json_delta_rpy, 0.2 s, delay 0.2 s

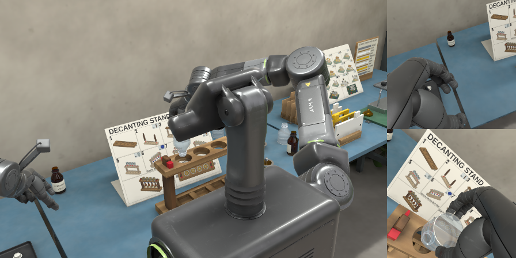R 591 -236 323, 0 1 -100, 100 -1 0, 49, tips 15 13 124, 23 78 125, 6 78 125, -10 43 56, -22 42 51. L 444 228 346, 0 -44 -90, -100 1 -1, 40, tips 15 -19 125, 24 -74 125, 7 -74 125, -10 -40 66, -21 -39 60. Base. Camera -397 347 910, 75 -48 -45, -56 -83 -4

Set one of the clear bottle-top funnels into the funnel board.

{"right": {"position": {"x": -0.3, "y": 0.2, "z": 0.2}, "grip": 0.36}, "left": {"rotation": {"roll": 0.4, "pitch": 0.0, "yaw": 0.0}}}
